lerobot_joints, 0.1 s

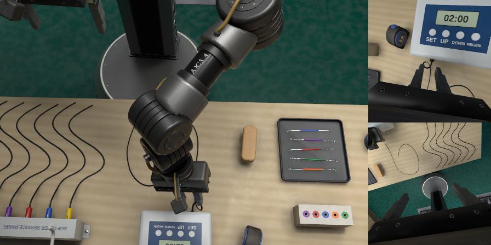R joints 149 -7 -133 100 -29 50 -158, 458 -1 1169, 0 0 -100, 0 -100 0, 110. L joints 90 13 -108 58 -73 -13 135, 701 241 890, 29 24 -93, 1 -97 -25, 28. Torso joints 744. Camera 844 251 1694, -38 -5 -93, -9 100 -1
{"right_j1.pos": 148.7, "right_j2.pos": -7.0, "right_j3.pos": -132.9, "right_j4.pos": 99.8, "right_j5.pos": -28.5, "right_j6.pos": 49.7, "right_j7.pos": -157.8, "right_grip.pos": 100, "left_j1.pos": 89.7, "left_j2.pos": 13.2, "left_j3.pos": -108.1, "left_j4.pos": 57.9, "left_j5.pos": -72.6, "left_j6.pos": -12.7, "left_j7.pos": 134.6, "left_grip.pos": 25, "t1.pos": 743.6}

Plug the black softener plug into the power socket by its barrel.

{"right_j1.pos": 148.7, "right_j2.pos": -6.9, "right_j3.pos": -133.0, "right_j4.pos": 99.9, "right_j5.pos": -28.5, "right_j6.pos": 49.7, "right_j7.pos": -157.8, "right_grip.pos": 100, "left_j1.pos": 91.4, "left_j2.pos": 21.8, "left_j3.pos": -104.4, "left_j4.pos": 74.4, "left_j5.pos": -70.9, "left_j6.pos": -16.2, "left_j7.pos": 143.2, "left_grip.pos": 25, "t1.pos": 743.5}
